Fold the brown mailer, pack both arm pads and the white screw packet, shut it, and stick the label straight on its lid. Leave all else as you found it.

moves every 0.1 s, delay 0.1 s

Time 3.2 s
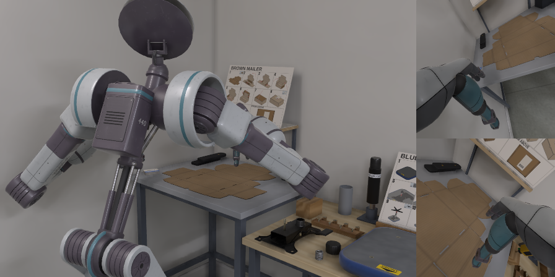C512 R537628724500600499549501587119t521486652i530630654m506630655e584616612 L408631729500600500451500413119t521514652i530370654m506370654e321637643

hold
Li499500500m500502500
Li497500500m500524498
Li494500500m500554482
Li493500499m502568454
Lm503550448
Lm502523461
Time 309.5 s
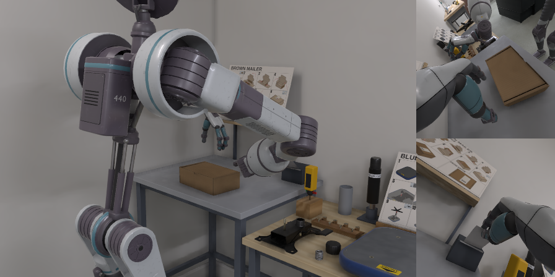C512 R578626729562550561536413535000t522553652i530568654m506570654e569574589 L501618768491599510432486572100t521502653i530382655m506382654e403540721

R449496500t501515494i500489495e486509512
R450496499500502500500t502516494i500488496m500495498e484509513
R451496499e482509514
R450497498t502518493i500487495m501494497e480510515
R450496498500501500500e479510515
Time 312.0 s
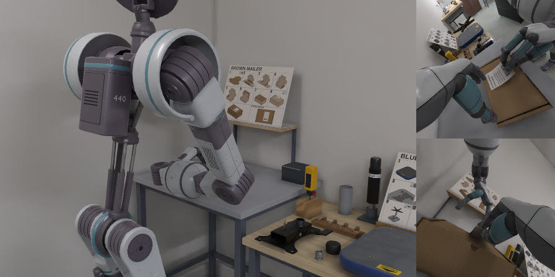C512 R492634722566550556538413533000t522553652i531567654m506569654e517614593 L501625751491599510432486572100t521502653i530382655m506382654e396542720

hold
hold
hold
R500501500500501500500 L496506496
R500501501500502500500 L492513492
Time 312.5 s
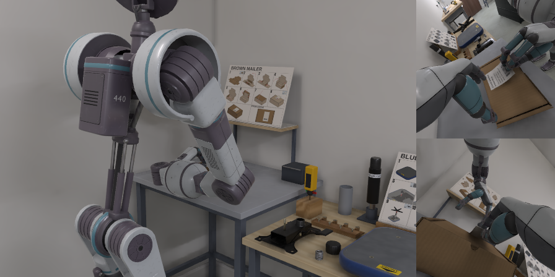C512 R492634722566550556538413533000t522553652i531567654m506569654e517614593 L501625751491599510432486572100t521502653i530382655m506382654e396542720

R499501501500502500500 L489517490
L490516490
R499500500500501500500 L494518494
Rt501514495i499490496m500495497 L498519497
R500501500t500505498i500496498m500498499 L500513499
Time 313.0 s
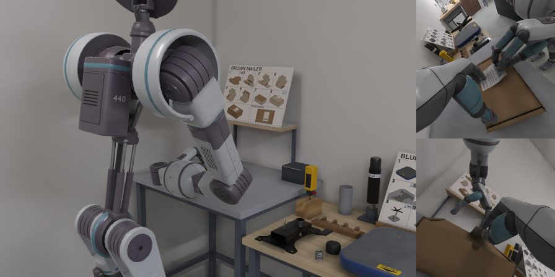C512 R492635722567550555539413532000t522553652i531567654m506569654e515614594 L497633747491599510432486572100t521502653i530382655m506382654e391544719

Rt500499500i500500499m500501500
Ri500501500
Rt500499500m500502500 Lm500497501
Rt500499500i500501500m500502500
Rt500497500i500503500m500504500
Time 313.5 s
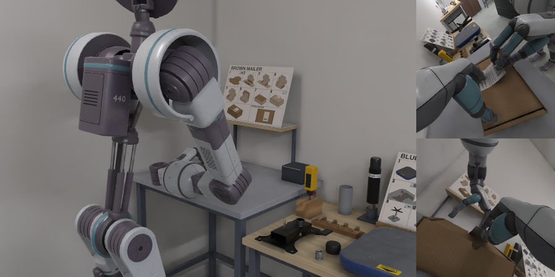C512 R492635722567550555539413532000t522551652i531569654m506570653e515614594 L497635747492599509432488572099t521502653i530382655m506383654e391546719

Rt500495500i500504500 Lm499496501
Ri500503500m500502500
Rt499496500m500499500
Lm499496501
Lm500495501
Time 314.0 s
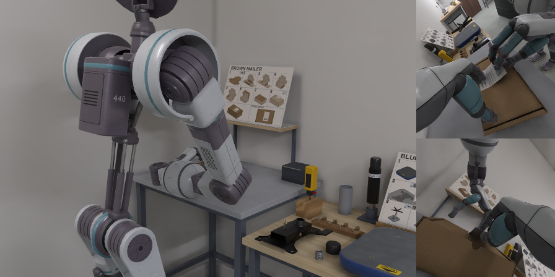C512 R492635722567550555539413532007t522546652i531572654m506574653e515614594 L497635747492599509432488572099t521502653i530382655m506383654e391546718

Rt500500499
hold
R501500501499500501500t500501500
R503498502493500508500t500502500 Lm499494501
R505497503487500516500e505500498
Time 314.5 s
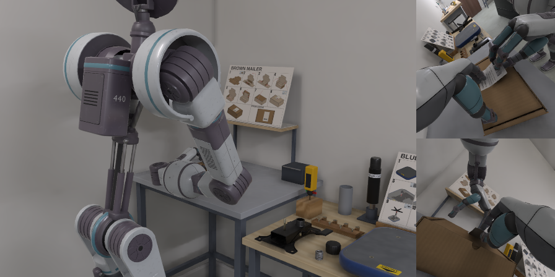C512 R492635722567551554539414532007t522545652i531572654m506572653e515614594 L497635747492599509432488572099t521502653i530382655m506383654e391546718

R506497505484500521500t499502500e513491505
R507498505483500521500e519482513
R507499505482500521500e522477518 Lm500494501
R506501505482500521500e522475519
R506501505482500521500e522473519
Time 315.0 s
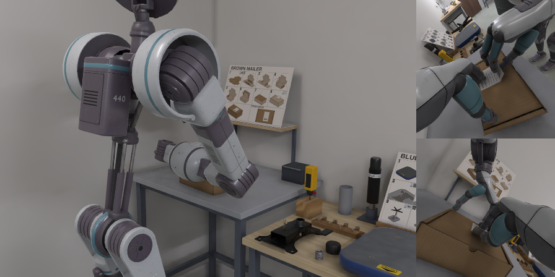C512 R494635724544582536564443552004t522548652i531573654m506572653e522609598 L497635747492599509432488572100t521502653i530382655m506382655e391546718

R506501504483500520500e520473517 Lm499493501
R501501500488500514500t500498501e515480511
R495501495494500508500e509489506
R490501492497500504500e506494503
R490498492498500503500t499497500i500501500m500501500e504495503 Lm499493500
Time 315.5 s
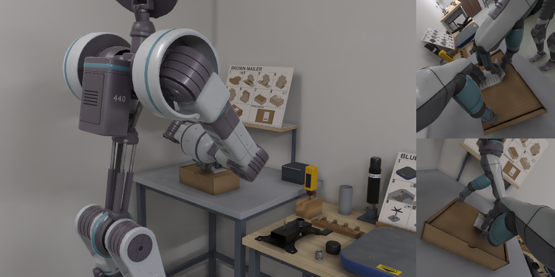C512 R493637723519597515575476561005t522547652i531573654m506572653e530598605 L497635747492599509432488572100t521502653i530382655m506382655e391546718

R495499496t500498500e502496502
Rt500497501m500501501
Rt500497501m500501501 Lm500493500
Lm500493500
Ri499501500
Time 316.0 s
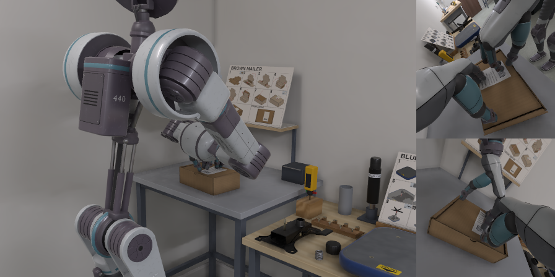C512 R490636720516598513576479561010t521544653i531573654m506573654e531596606 L497635747492599509432488572100t521502653i530382655m506382655e391546718

Rt500499500
hold
R500501501m500501500
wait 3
L508487506
R501500501499499501500 L516470513
R503499502494498507500e510487505 L526462521m500501500
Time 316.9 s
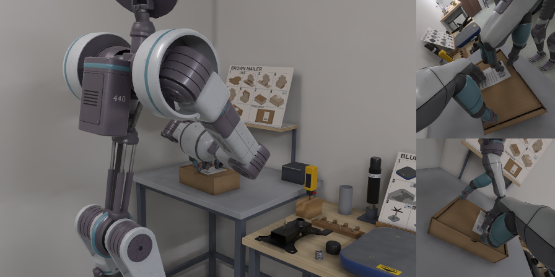C512 R490637720516598513576479561012t521542653i530574654m506575654e531596606 L498634748492599509432488572102t521502653i530382655m506377655e392545719

R504501501489497513500e518475510 L531467523m500505500
R504507502487498515500e519471512 L533472525m500506500
R504512502488499515500e514475511 L532475525
R502509502492500510500e508485507 L520484516
R502502501e505492504 L507494506
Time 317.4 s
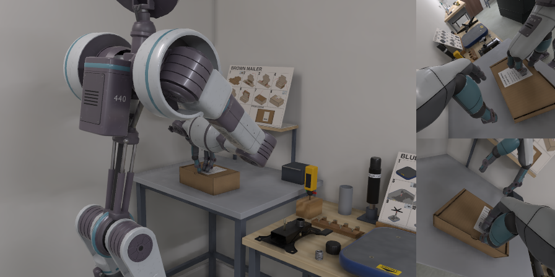C512 R491639721497600498576504565012t521542653i530574654m506575654e538586610 L513616760491599509432487572100t521502653i530382655m506381655e410540720

R505496504i500501501e507488506
R512490510499500500500e510478509
R520492517e507479509
R522502518e502489505
R514511511e499500501
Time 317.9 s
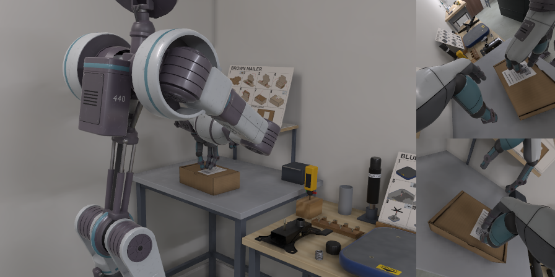C512 R495635725494600495576508565012t521542653i530574655m506575654e541577614 L514614762491599510432486572100t521502653i530382655m506381655e412539720

R505510504e499503499 L500500500
R499507500
hold
hold
Ri501502500
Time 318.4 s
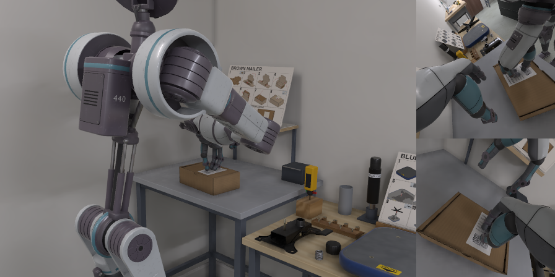C512 R499638728494600495576508565012t521542653i529573654m506575654e541577614 L515614761491599510432486572100t521502653i530382655m506381655e413540720

Ri501502501
hold
hold
Ri500504501
L500500502
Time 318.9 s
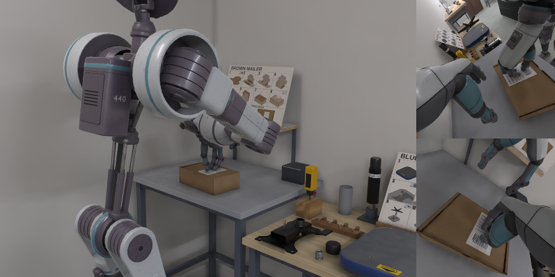C512 R499638728494600495576508565011t521542653i530573654m506574654e541577614 L515615761490599510432486572100t521502653i530382655m506381655e413540721

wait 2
Ri501504502
hold
Ri501505502
R497497497500500500500t500496500i501509501m500504500 L500501502
R495482493501500499500t500492500i501514501m500507500e511484502
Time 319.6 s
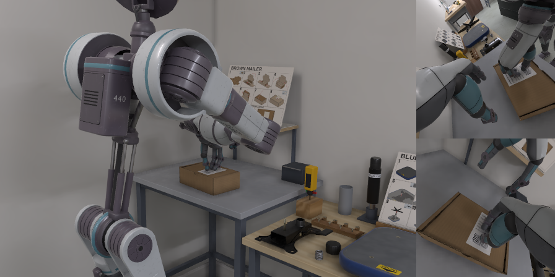C512 R499638728494600495576508565011t521542653i530573654m506574654e541577614 L515615761491599510432486572100t521502653i530382655m506381655e413540721

R493470483503500496500t500489500i500513500m500510500e520474501
R491468471506500492500t500488500i499509499m500511500e521479495
R487476460508500490500t500488500i499507499m500511500e518493490
R486478458509500489500t500491500i499505499m500509500e515497490
R486477460508500489500e512495493
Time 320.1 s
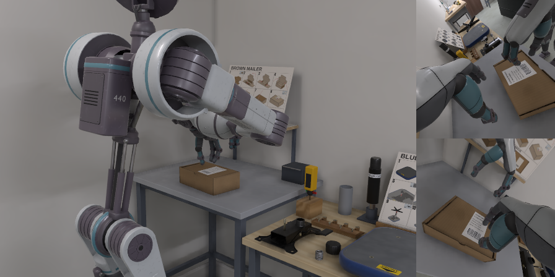C512 R496626717504600504576494565040t521528653i530590655m506588654e550570612 L515615762490599510432486572100t521502653i530382655m506381655e413540720

R487478461508500489500e508495496
R489484469506500492500e505497498
R494493484
R499498496500501498500
hold
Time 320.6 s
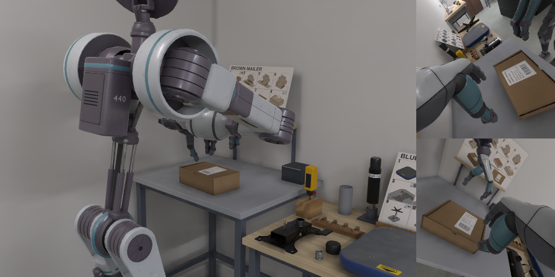C512 R491616701519597518573474563050t521523653i529593654m506593654e555568609 L515615762491599510432486572100t521502653i530382655m506381655e413540721

R500501500499500500500
R500501500
hold
hold
hold
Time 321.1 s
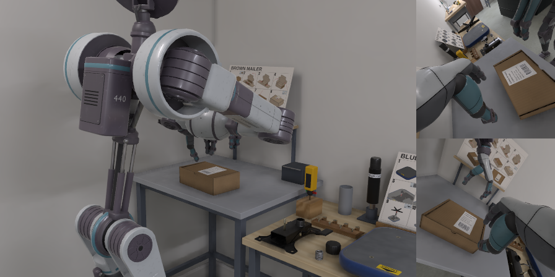C512 R491616701520597517573474563050t521523653i529593654m506593654e554568610 L515615762491599510432486572100t521502653i530382655m506381655e413540721

hold
hold
hold
hold
hold
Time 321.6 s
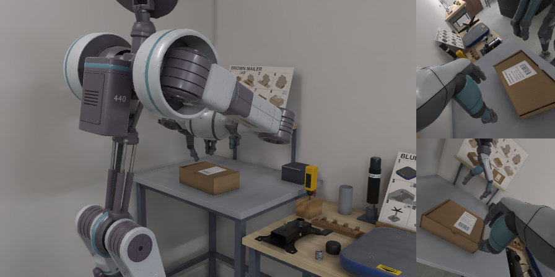C512 R491616701520597517573474563050t521523653i529593654m506593654e554568610 L515615762491599510432486572100t521502653i530382655m506381655e413540721

done
